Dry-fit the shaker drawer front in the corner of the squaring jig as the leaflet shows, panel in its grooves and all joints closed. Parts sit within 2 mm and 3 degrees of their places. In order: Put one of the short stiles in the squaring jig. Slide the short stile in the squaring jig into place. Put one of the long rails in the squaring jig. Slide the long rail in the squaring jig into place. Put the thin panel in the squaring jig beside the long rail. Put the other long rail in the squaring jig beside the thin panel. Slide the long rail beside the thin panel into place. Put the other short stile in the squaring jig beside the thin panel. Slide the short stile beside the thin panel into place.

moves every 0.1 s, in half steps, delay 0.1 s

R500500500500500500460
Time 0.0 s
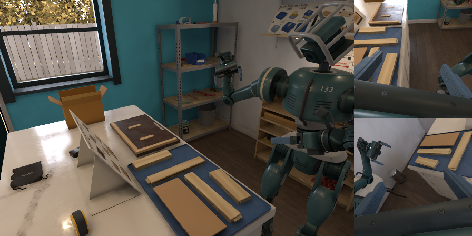C524 R561572517491542410410535526110e582618593 L590599419452544576588523542110e672624383

R493504498501500502500
R484512494501502504500
R467524486503502505500
R448538477507504511500
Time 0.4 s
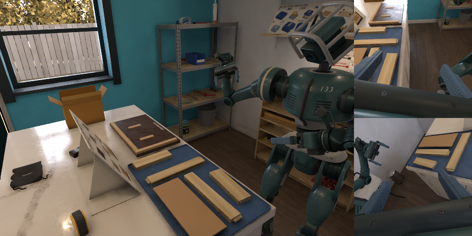C524 R559574516489542410409532526087e582618593 L590599419452544576588523542110e672624383

R432550471508506514500
R425556468509506516500
R420558465509508516500
R418558466509508516500
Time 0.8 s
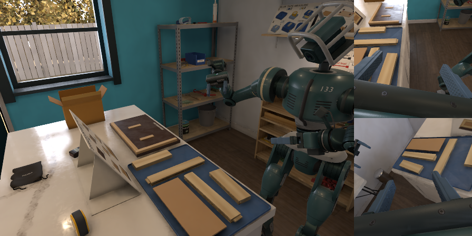C524 R543585509481546413407521531070e583619593 L590599419452544576588523542110e672624383

R420560465510508516500e492480508
R420560465510508516500e489472511
R418558466510510516500
R418558466510512514500
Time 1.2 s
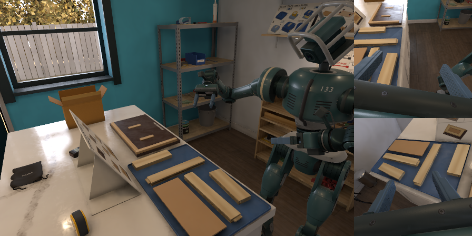C524 R526598501471550418408508538070e581615595 L590599419452544576588523542110e672624383

R418558466507516511500
R418556466505522505500
R432546471503520503500
R453530479501516502500e470442496
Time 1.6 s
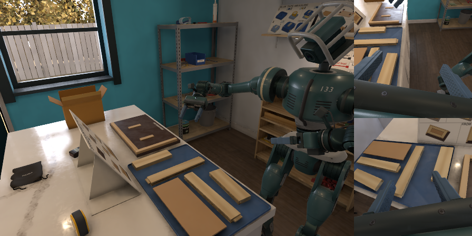C524 R508610493458552426413500549070e573604594 L590599419452544576588523542110e673624383

R465522487500514500500e475432498
R470520487500512500500e474452488
R470520487502510499500e481506482
R461526486502514499500e479564462
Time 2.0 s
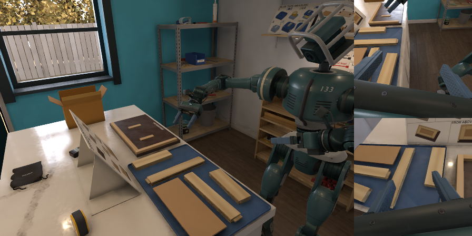C524 R500616490451553431418500558070e567592593 L590599419452544576588524542110e672624383

R442544476501522498500
R425554468501526498500
R420558463501528498500
R425556466501528498500
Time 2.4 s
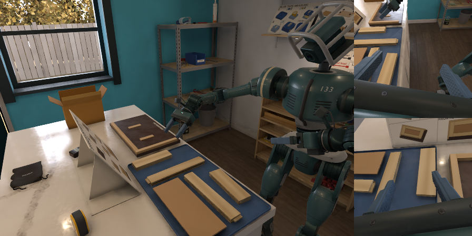C524 R486625485441554440429500570070e562610580 L590599419452544576588523542110e672624383

R430552471504528499500
R440544477504524499500
R459530484502516499500
R478518494500510500500
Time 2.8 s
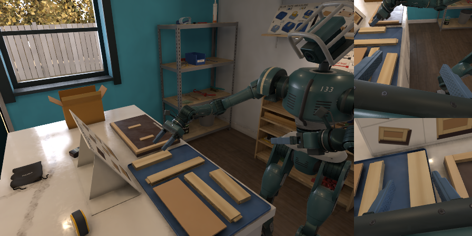C524 R472635478432556453443500582070e557621561 L590599419452544576588523542110e673624383

R492508500
hold
R499502502
hold
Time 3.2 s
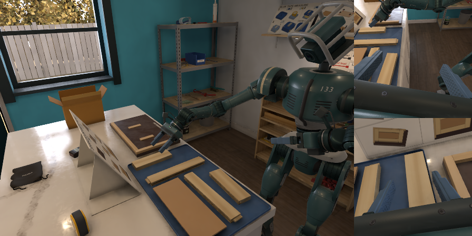C524 R470637478431556455445500584070e557623558 L590599419452544576588523542110e672624383

R498502499
R493508496
R486518493
R477530490498502501500
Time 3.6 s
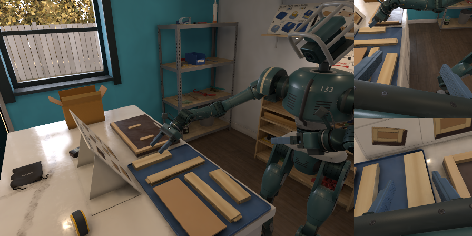C524 R468638477431556455445500584070e556623557 L590599419452544576588523542110e672624383

R472536489
R479534491
R488528495
R498524499
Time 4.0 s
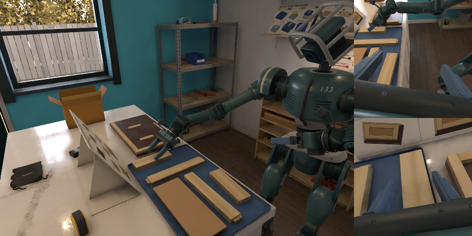C524 R463646475430555455446500584070e556624552 L590599419452544576588523542110e672624383

R500516500
R500508500
R501502498
R505500495
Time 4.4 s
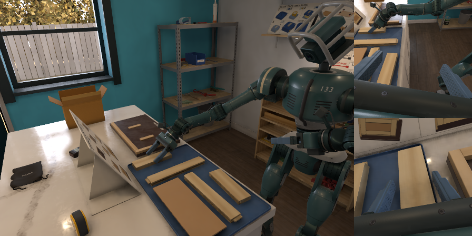C524 R463648475430555455446500584070e557626551 L590599419452544576588523542110e672624383

R508500490
R508500490
R506504490
R503508495
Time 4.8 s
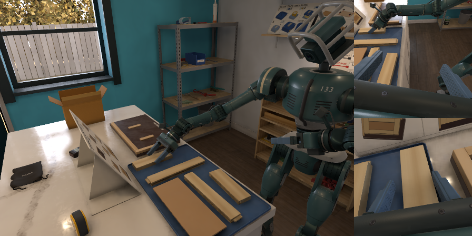C524 R464648473430555455446500584070e557626550 L590599419452544576588523542110e672624383

R502512499
hold
hold
R500502500500500500460
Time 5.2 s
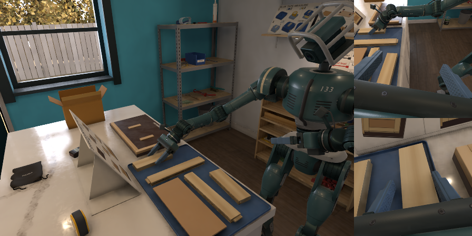C524 R465650472430555455446500584070e557627550 L590599419452544576588523542110e672624383

R500502500500500500460
R500502500499500498460
R498500501499500498460
R498500501500500500490
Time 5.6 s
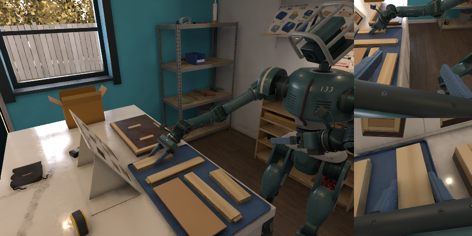C524 R465650472430555455446500584056e557627550 L590599419452544576588523542110e672624383

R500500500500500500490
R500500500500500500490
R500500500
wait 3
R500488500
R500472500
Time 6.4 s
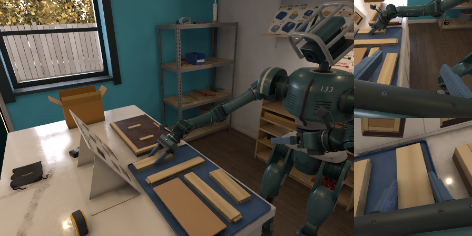C524 R465650473430555455446500584056e557627550 L590599419452544576588523542110e672624383

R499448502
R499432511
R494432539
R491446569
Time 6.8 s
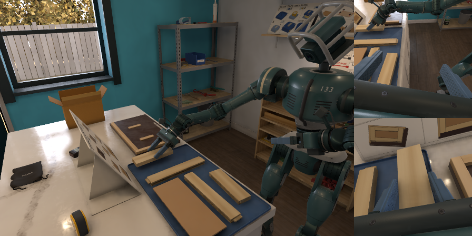C524 R465642473430555455446500584057e555624551 L590599419452544576588523542110e672624383

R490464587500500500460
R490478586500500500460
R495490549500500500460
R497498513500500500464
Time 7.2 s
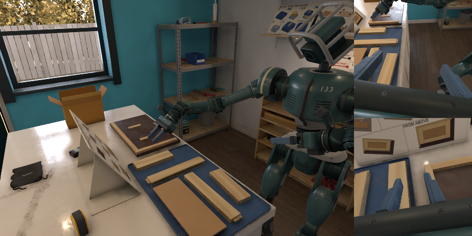C524 R463632489430555455446500584041e556617565 L590599419452544576588523541110e672624383

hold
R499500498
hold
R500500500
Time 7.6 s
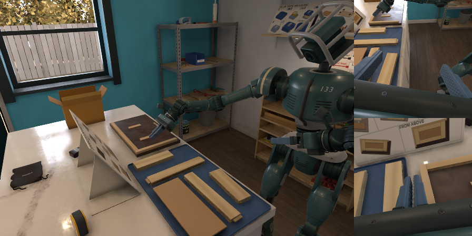C524 R462631492430555455446500584000e556617566 L590599419452544576588523542110e672624383

R501502498500500500540
R506504490500500500540
R512506476500500500540
R518512460500500500540
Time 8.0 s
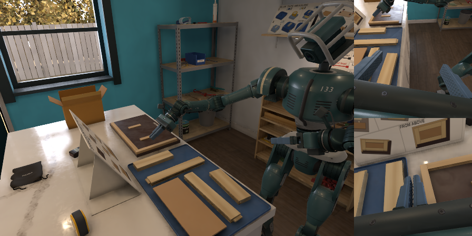C524 R463631492430555455446500584004e556617565 L590599419452544576588523542110e672624383

R524514450500502500540
R527514447500502500540
R524512452500500500534
R516510467
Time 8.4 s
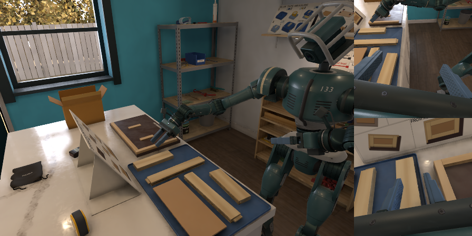C524 R468634481429555455447500585044e556621560 L590599419452544576588523542110e672624383

R508506483
hold
hold
hold
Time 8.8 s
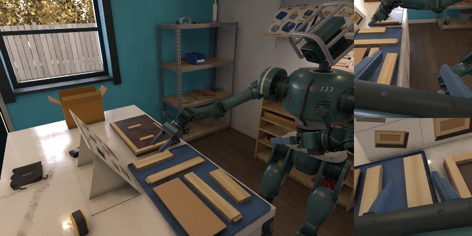C524 R470635477430555455446500584069e557623557 L590599419452544576588523542110e672624383

R495508497
R490520492
R482532486
R477540483
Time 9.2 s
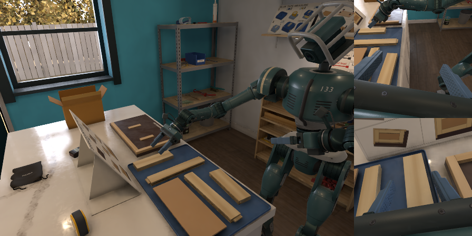C524 R469638476430555455446500584069e557624556 L590599419452544576588523542110e672624383

R482540486
R492534494
R498526499
R500520500
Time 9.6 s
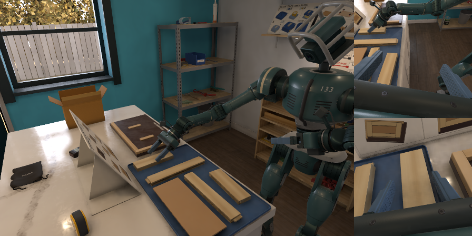C524 R465646473430555455446500584069e557626551 L590599419452544576588523542110e672624383

R500512500
hold
R503500495
R504500491
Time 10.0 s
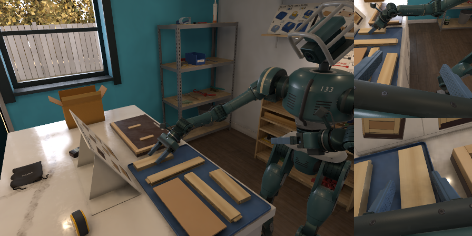C524 R465649473430555455446500584069e557627550 L590599419452544576588523542110e672624383

R506500490
R506500492
R503506495
R501510498
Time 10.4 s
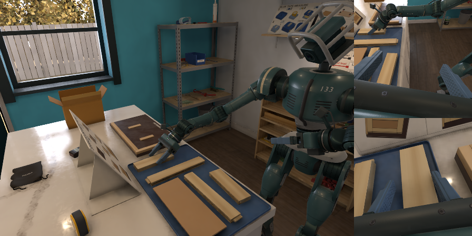C524 R466649471430555455446500584069e557627549 L590599419452544576588523542110e672624383

R500508500
hold
hold
R500500500500502500460
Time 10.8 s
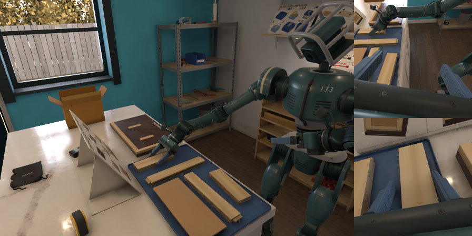C524 R466650471430555455446500584069e558628549 L590599419452544576588523542110e672624383

R500500500500502500460
R502500499500500500460
R500500500500500500460
R500500500500500500490
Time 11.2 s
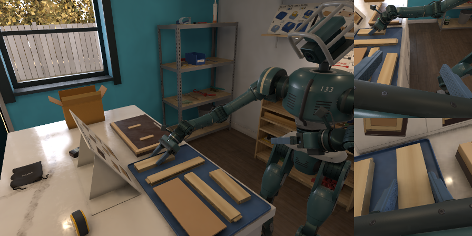C524 R466650471429555456447500585056e558628549 L590599419452544576588523542110e672624383

R500500500500500500490
R500500500500500500490
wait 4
R500488500
R500472500
R499446502
R497430513
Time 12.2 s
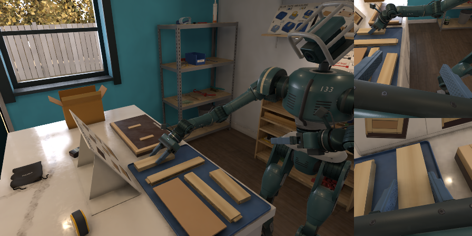C524 R466649471429555456447500585056e557627549 L590599419452544576588523542110e672624383

R493434543
R488448572
R487464590
R486476595
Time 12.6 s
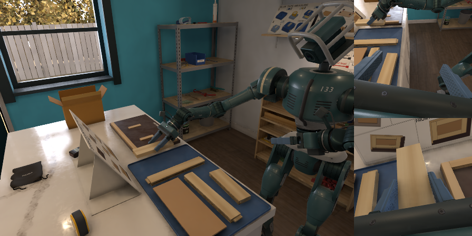C524 R465634480429555456447500585056e555621557 L590599419452544576588523542110e672624383

R487492597
R488506596
R487516590
R488520580
